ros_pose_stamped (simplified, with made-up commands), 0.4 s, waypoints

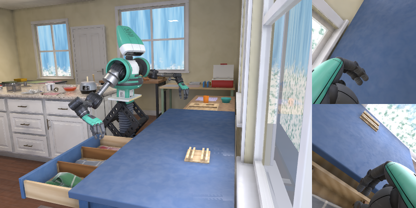R 156 -720 899, 8 -2 -100, 100 0 8, 16, tips 15 32 124, 23 62 125, 6 63 125, -10 41 66, -21 39 59. L 419 274 953, 0 0 -100, -77 64 0, 49, tips 15 -15 125, 23 -79 125, 6 -79 125, -10 -41 66, -22 -39 60. Base. Camera 861 -1772 1329, -32 93 -20, 95 32 -3
right_pose: {position: {x: 0.1562, y: -0.7204, z: 0.8989}, orientation: {x: 0.708, y: 0.705, z: 0.023, w: 0.036}}
right_gripper: {position: 0.0158}
right_thumb: {thumb_x: 0.0152, thumb_y: 0.0315, thumb_z: 0.1241}
right_index: {index_x: 0.0235, index_y: 0.0619, index_z: 0.1252}
right_middle: {middle_x: 0.0065, middle_y: 0.0628, middle_z: 0.1250}
right_ring: {ring_x: -0.0098, ring_y: 0.0407, ring_z: 0.0656}
right_little: {little_x: -0.0214, little_y: 0.0387, little_z: 0.0594}
left_pose: {position: {x: 0.4185, y: 0.2741, z: 0.9533}, orientation: {x: 0.423, y: -0.906, z: 0.001, w: 0.001}}
left_gripper: {position: 0.0486}
left_thumb: {thumb_x: 0.0148, thumb_y: -0.0150, thumb_z: 0.1245}
left_index: {index_x: 0.0234, index_y: -0.0787, index_z: 0.1251}
left_middle: {middle_x: 0.0062, middle_y: -0.0786, middle_z: 0.1255}
left_ring: {ring_x: -0.0099, ring_y: -0.0405, ring_z: 0.0656}
left_little: {little_x: -0.0215, little_y: -0.0388, little_z: 0.0598}
base: {forward: 0.0000, left: 0.0000, turn_left: 0.000}

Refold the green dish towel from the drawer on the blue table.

right_pose: {position: {x: 0.1561, y: -0.7251, z: 0.8944}, orientation: {x: 0.708, y: 0.705, z: 0.026, w: 0.033}}
right_thumb: {thumb_x: 0.0152, thumb_y: 0.0316, thumb_z: 0.1241}
right_index: {index_x: 0.0235, index_y: 0.0618, index_z: 0.1252}
right_middle: {middle_x: 0.0069, middle_y: 0.0632, middle_z: 0.1253}
right_ring: {ring_x: -0.0098, ring_y: 0.0407, ring_z: 0.0658}
right_little: {little_x: -0.0212, little_y: 0.0388, little_z: 0.0594}
left_pose: {position: {x: 0.4185, y: 0.2690, z: 0.9550}, orientation: {x: 0.423, y: -0.906, z: -0.002, w: 0.000}}
left_gripper: {position: 0.0485}
left_thumb: {thumb_x: 0.0148, thumb_y: -0.0147, thumb_z: 0.1241}
left_index: {index_x: 0.0237, index_y: -0.0793, index_z: 0.1252}
left_middle: {middle_x: 0.0058, middle_y: -0.0793, middle_z: 0.1250}
left_ring: {ring_x: -0.0099, ring_y: -0.0406, ring_z: 0.0657}
left_little: {little_x: -0.0210, little_y: -0.0389, little_z: 0.0592}
base: {forward: 0.0000, left: -0.0759, turn_left: 0.003}
